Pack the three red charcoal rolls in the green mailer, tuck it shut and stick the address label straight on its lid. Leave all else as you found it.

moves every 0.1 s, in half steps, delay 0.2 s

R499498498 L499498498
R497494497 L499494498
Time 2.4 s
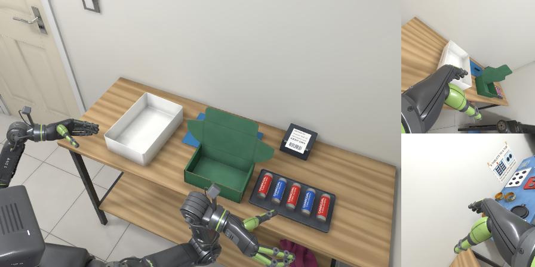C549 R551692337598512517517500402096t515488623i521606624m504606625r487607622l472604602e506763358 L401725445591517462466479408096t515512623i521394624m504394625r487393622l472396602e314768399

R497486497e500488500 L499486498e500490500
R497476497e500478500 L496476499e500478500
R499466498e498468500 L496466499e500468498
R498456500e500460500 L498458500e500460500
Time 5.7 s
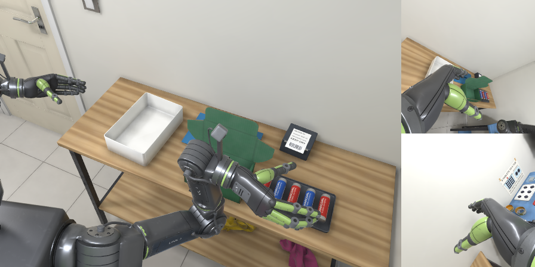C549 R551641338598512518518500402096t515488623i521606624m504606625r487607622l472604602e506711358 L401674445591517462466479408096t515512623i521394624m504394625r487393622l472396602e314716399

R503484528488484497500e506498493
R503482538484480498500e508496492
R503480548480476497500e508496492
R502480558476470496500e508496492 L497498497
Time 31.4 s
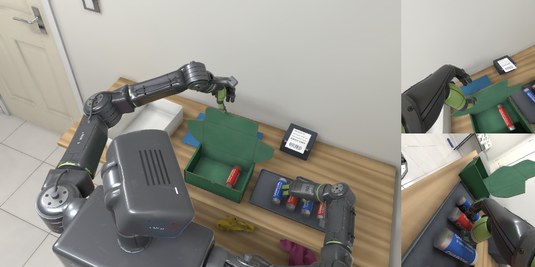C549 R590768413502592538409486538032t515523625i524569626m506570625r490540566l478539559e585719319 L525692454526596495458506409039t515480624i524426625m506426625r490460566l479461559e429673424

Rm500495500
Rt500504499i499495499m500499500
Rt501511498i499493499m500498499r500500499l501500499
Rt501517497i499491498m500496498r500500497l501500497
Rt502518495i499490497m500494497
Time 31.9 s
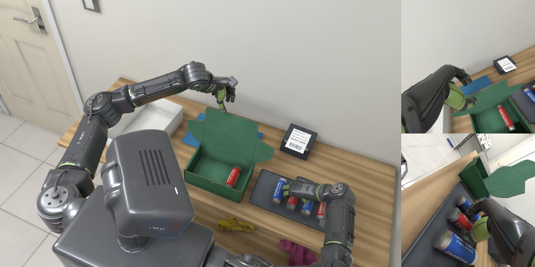C549 R590768413502592538409486538030t515523625i524568626m506568626r490540566l479539559e585719319 L525692454526596495458506409039t515480624i524426625m506426625r490460566l479461559e429673424

R494476492t502517496r500500497
R490448483r500500497l500500498
R468426488499500498500m499494498l500500498e523476475
R438420501497500497500r500500497l500501498e519474488
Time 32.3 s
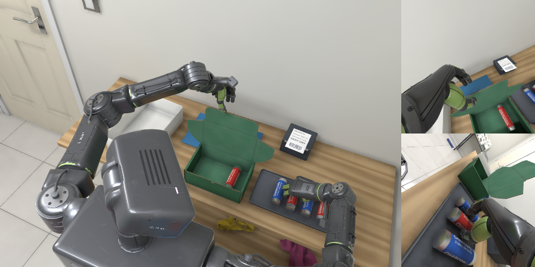C549 R589763411503592539409487538028t515524625i524568626m507567625r490540562l479540556e586718317 L525692454526596495458506409039t515480624i524426625m506426625r490460566l479461559e429673424

R420422513495502495500
R415426518495502495500r500501497l500501498
R407442525495502495500
R401462533497502495500
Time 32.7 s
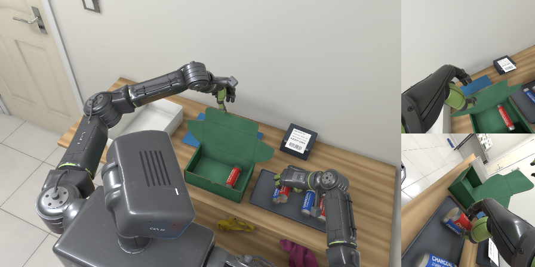C549 R574747413506593536409491539028t515524625i524568626m506567625r490540559l479541554e589713316 L525692454526596495458506409039t515480624i524426625m506426625r490460566l479461559e429673424

R397484541497500495500r499501498l500501498
R396496545497500495500
R396502546
R396504546499502496500r500502499
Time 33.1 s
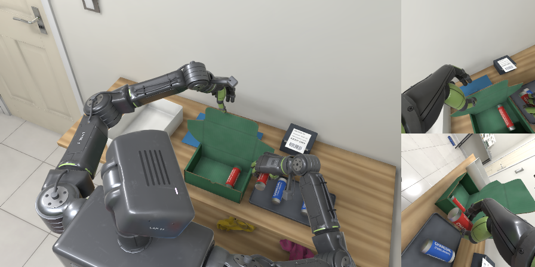C549 R553743422509594533409495540028t515524625i524568626m506567625r490542556l478542551e585715327 L525692454526596495458506409039t515480624i524426625m506426625r490460566l479461559e429673424

R396504545497502495500
R396502545497500495500
R408502539499500496500
R424502531
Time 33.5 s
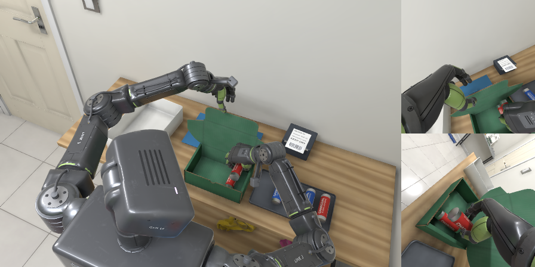C549 R531745432512595530409499541028t515524625i524568626m506567625r490543555l478542551e575717343 L525692454526596495458506409039t515480624i524426625m506426625r490460566l479461559e429673424

R454500518500500498500
hold
R500498498500500500500
R501498496
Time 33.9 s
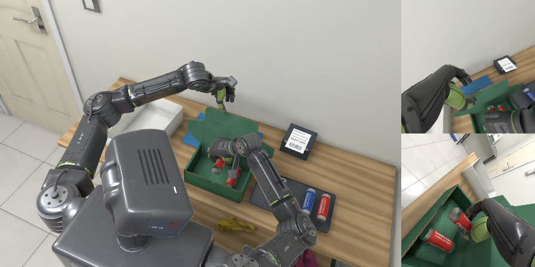C549 R521745437514594530409500541028t515524625i524568626m506567625r490543555l478542551e569717350 L525692454526596495458506409039t515480624i524426625m506426625r490460566l479461559e429673424

R499500498
R496518501
R495544505
R495564505
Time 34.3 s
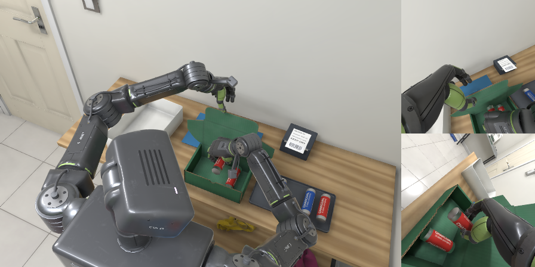C549 R521748437513595530409500541028t515524625i524568626m506567625r490543555l478542551e568718350 L525692454526596495458506409039t515480624i524426625m506426625r490460566l479461559e429673424

R500572502
R502566500
R500554500
R498540500
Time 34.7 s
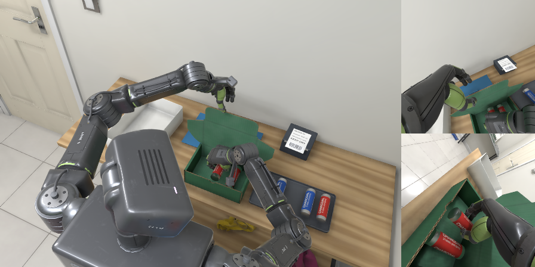C549 R521762438514595529409500541028t515524625i524568626m506567625r490543555l478542551e565723348 L525692454526596495458506409039t515480624i524426625m506426625r490460566l479461559e429673424

R499530498
R500516498
hold
hold
